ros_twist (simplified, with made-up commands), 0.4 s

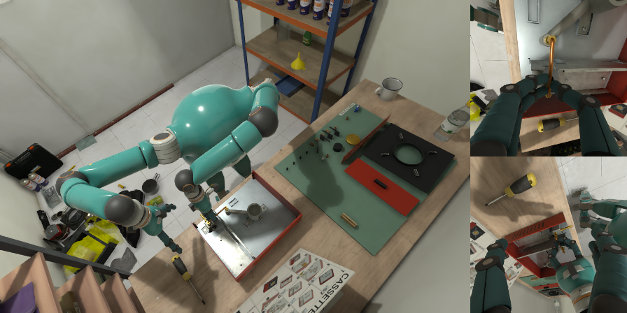R 364 -333 201, 7 25 -97, -98 20 -1, 126, tips 0 -75 145, 12 74 147, -12 74 147. L 355 -211 91, 23 4 -97, 96 18 23, 0, tips 0 10 145, 12 -7 146, -12 -7 146. Base. Camera 727 -192 972, -52 18 -83, 51 85 -13

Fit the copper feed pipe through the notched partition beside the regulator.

right_twist: {linear: {x: 0.000, y: 0.000, z: 0.000}, angular: {x: 0.00, y: 0.00, z: 0.00}}
right_gripper: {position: 0.126}
right_thumb: {thumb_x: 0.000, thumb_y: 0.000, thumb_z: 0.000}
right_index: {index_x: 0.000, index_y: 0.000, index_z: 0.000}
right_middle: {middle_x: 0.000, middle_y: 0.000, middle_z: 0.000}
left_twist: {linear: {x: -0.001, y: 0.000, z: -0.016}, angular: {x: 0.00, y: 0.00, z: 0.00}}
left_gripper: {position: 0.000}
left_thumb: {thumb_x: 0.000, thumb_y: 0.000, thumb_z: 0.000}
left_index: {index_x: 0.000, index_y: 0.000, index_z: 0.000}
left_middle: {middle_x: 0.000, middle_y: -0.001, middle_z: 0.004}
cmd_vel: {linear: {x: 0.000, y: 0.000}, angular: {z: 0.000}}
